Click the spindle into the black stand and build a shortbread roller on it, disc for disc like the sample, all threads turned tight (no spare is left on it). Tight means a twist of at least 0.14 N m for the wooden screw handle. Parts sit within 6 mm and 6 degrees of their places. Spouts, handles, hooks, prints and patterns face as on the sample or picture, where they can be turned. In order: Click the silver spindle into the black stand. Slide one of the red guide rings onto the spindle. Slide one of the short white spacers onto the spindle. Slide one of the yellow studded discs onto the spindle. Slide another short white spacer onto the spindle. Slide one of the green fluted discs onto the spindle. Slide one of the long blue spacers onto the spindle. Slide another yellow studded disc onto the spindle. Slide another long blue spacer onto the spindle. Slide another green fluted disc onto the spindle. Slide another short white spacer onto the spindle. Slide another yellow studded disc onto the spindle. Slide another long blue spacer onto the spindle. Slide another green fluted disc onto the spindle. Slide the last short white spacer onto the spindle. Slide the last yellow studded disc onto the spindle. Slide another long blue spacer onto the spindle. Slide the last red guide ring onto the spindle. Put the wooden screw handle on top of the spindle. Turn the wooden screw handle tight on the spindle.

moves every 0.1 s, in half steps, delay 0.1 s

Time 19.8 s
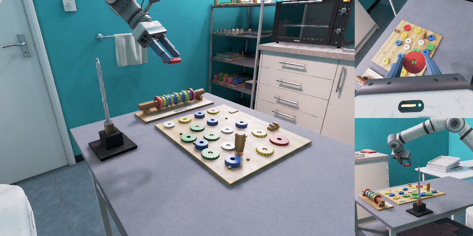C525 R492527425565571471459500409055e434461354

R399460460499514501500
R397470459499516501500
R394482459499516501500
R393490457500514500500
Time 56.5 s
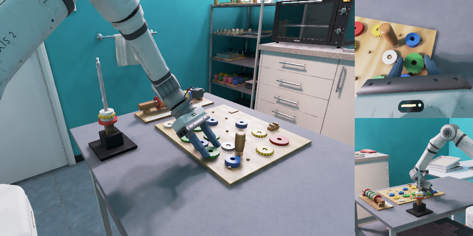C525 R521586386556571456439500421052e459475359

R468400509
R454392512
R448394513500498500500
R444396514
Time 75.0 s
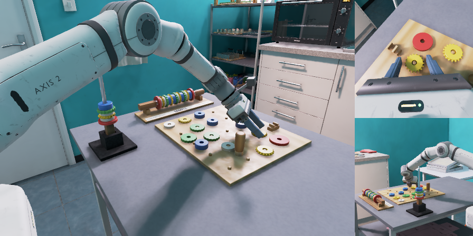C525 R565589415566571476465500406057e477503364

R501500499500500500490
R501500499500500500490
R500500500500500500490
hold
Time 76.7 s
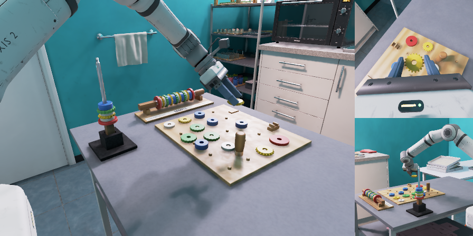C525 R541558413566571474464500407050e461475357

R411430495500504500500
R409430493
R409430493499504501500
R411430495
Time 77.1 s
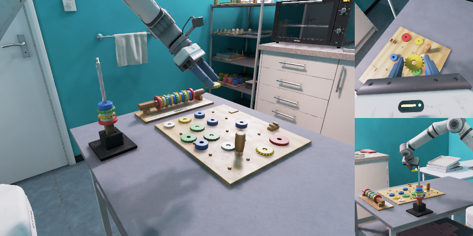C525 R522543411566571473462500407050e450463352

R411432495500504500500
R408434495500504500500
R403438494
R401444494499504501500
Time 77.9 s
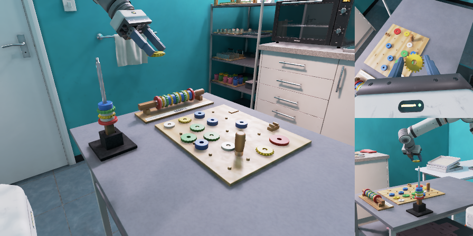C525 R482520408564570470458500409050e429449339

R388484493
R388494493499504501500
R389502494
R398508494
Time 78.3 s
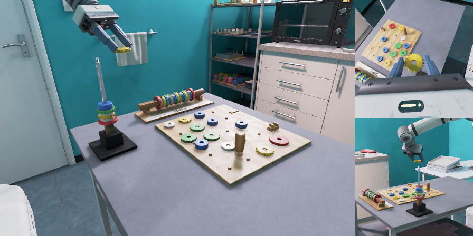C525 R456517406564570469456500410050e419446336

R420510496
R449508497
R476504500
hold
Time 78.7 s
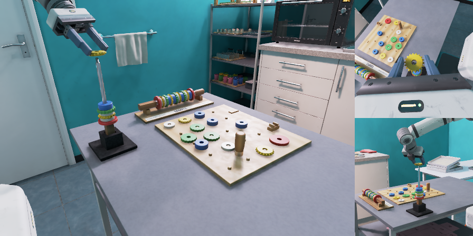C525 R444518405564570469456500410050e415446336

hold
R500500500
R500502500
R501508499
R504516498
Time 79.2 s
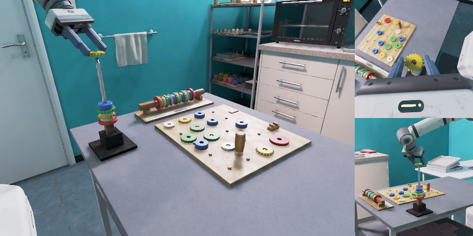C525 R444519405564571469456500410050e415446336

R506526500
R503532500500498500500
R500544500501494501500
R500558500501490501500
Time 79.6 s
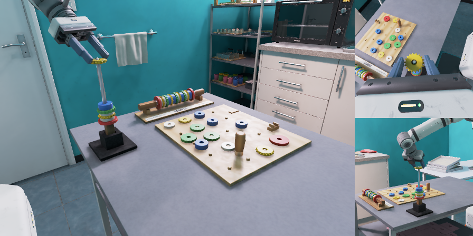C525 R444526405564571470457500410050e415447338

R501578501500486500500
R500594503500482500500
R499596501500482500500
R500586500500486500500
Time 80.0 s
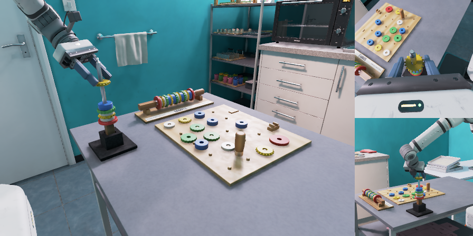C525 R445541405567571476466500406050e414449341

R500564500500492500500
R500540500501496501510
R500516500501500501509
R500504500
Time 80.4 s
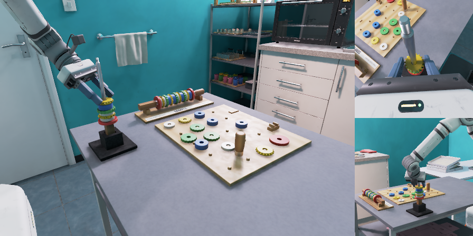C525 R445553405568571480472500404054e413452345

R500500500500500500500
hold
hold
hold
hold
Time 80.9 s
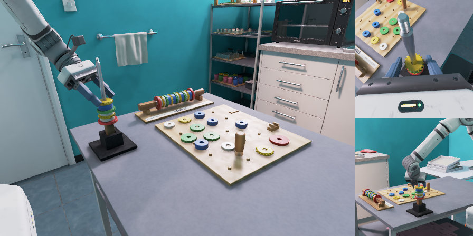C525 R445553405568571480471500404059e413452346

hold
R481490507
R458482514500500500492
R443474524
R448472534
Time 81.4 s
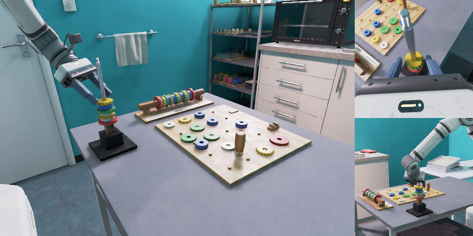C525 R441552406568571480471500404059e411453346

R487476550
R530486562
R569496567500498500500
R588504563
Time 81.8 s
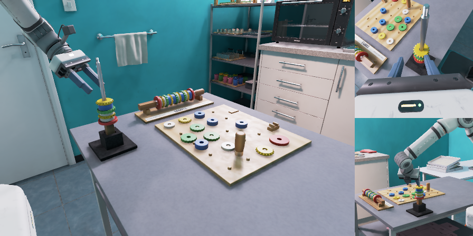C525 R437547416568571480471500404051e410456350

R599514551
R604522543500498500500
R605530533
R606536526
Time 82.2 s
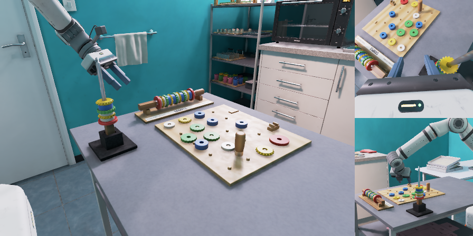C525 R456550428568571480472500404051e418462358

R606540520501498499500
R604542519501496499500
R604542516
R606544514
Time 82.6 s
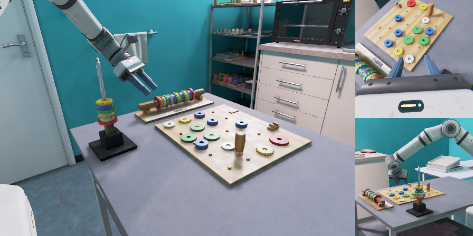C525 R478557433568571481473500404051e429469364

R604546513
R603546512500498500500
R603546512
R602546509501498499500
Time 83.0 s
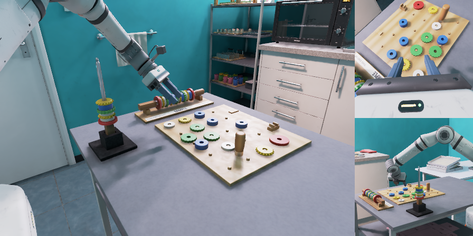C525 R499567436568571481474500403051e440478369

R600546509501498499500
R594544509
R573534506
R547522505
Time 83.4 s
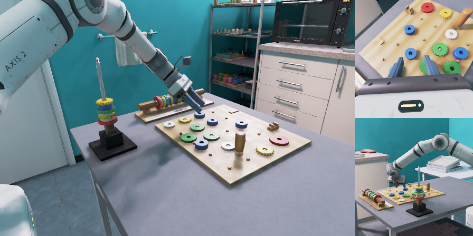C525 R520577438568571482475500403051e451490373

R521508503501498499500
hold
hold
R499498499
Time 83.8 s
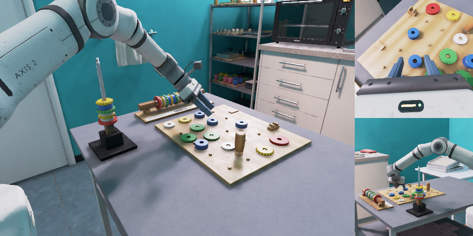C525 R526580439569571483476500403051e455494373

hold
hold
R507512498
R515526495
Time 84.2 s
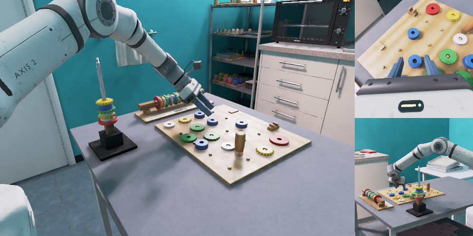C525 R526580439569571483476500403051e455494373

R515538495
R508538497
R503530500
R501520499500500500460
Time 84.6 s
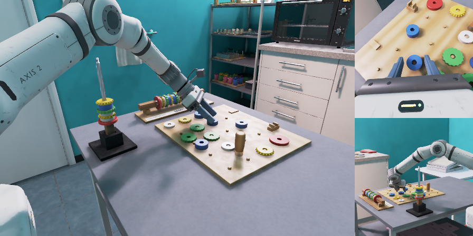C525 R529587438569571483476500403051e457498374

R501508499500500500460
R501502499500500500460
R501500501500500500460
R500500500500500500490
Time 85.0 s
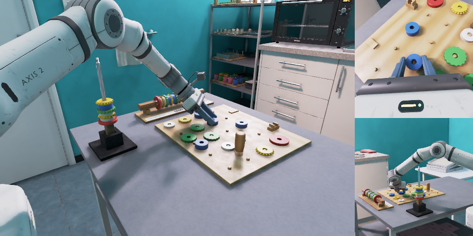C525 R529589438569571483476500403040e457500375

R500500500500500500490
R500500500500500500490
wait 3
R499476499
R494450497
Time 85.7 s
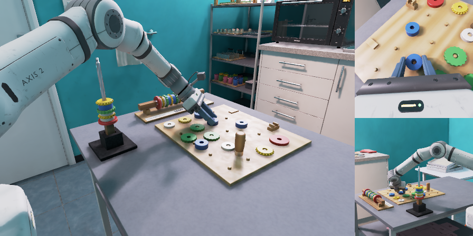C525 R529589438569571483476500403040e457500375

R478422491500502500500
R458412484500504500500
R442408480500508500500
R435412474500510500500
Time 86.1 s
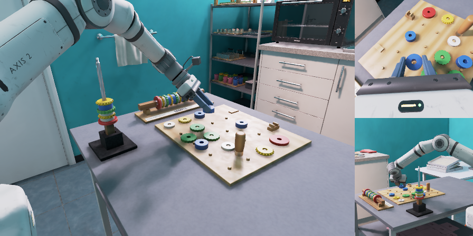C525 R524573436569571482474500403040e454490371

R431418472499512501500
R426420471499512501500
R423422471500512500500
R423424471500512500500
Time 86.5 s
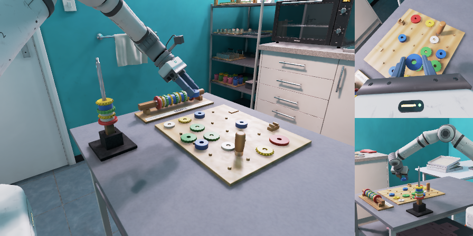C525 R509556430567571477467500406040e445475365

R423424471500512500500
R423424471499512501500
R422426470499512501500
R421426472499512501500
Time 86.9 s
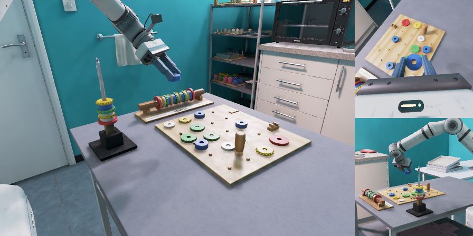C525 R493540424565571471459500409040e437464358

R419430470500512500500
R416432470500512500500
R413438468500512500500
R411446468499512501500
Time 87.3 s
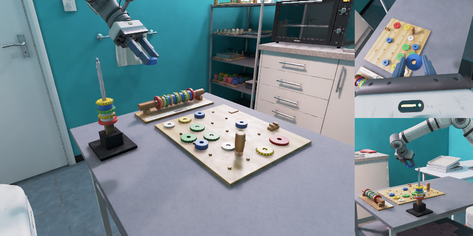C525 R477526418562571467452501412040e429456350

R405456465499512501500
R400466464499512501500
R400480464500512500500
R406494467500510500500
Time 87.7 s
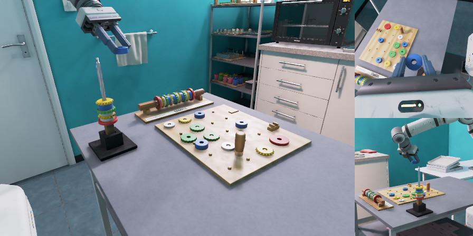C525 R457517410559571462445500416040e421451344

R428504475
R452506484
R477504493
hold
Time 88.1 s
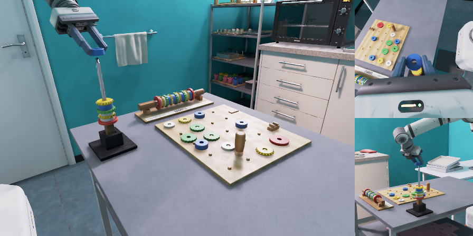C525 R444518405558571460443501418040e416449340

hold
hold
R504508498
R506516497
R506524497
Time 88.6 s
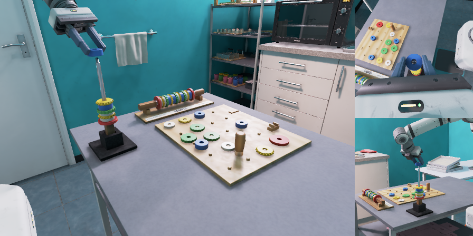C525 R444518405558571460443500418040e416449340

R503530500
R500540500
R500554500
R500574500
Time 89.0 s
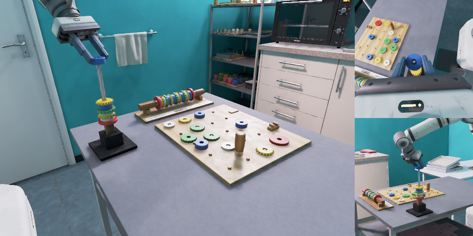C525 R444525405558571460442500418040e416450341

R500590500
R500594500
R500584500
R500562500
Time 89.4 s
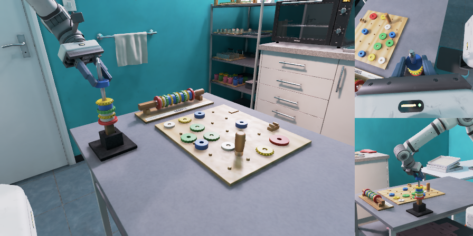C525 R444542405558571459442500418040e416454348

R500538500500500500510
R500516500500500500509
hold
hold
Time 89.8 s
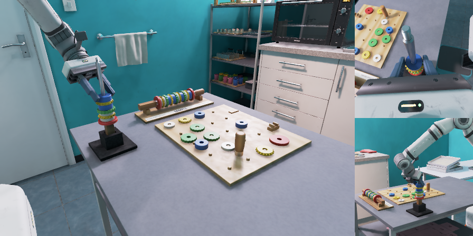C525 R444551405558570459443500418048e415457352

R500500500
hold
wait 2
R481490512500500500514
R463480529
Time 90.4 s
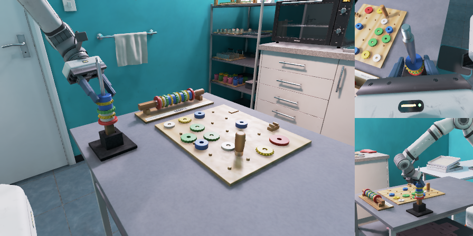C525 R444551405558571459442500418049e415457352

R453474544500502500500
R463472553500504500500
R502480558500508500500
R544490559500512500500
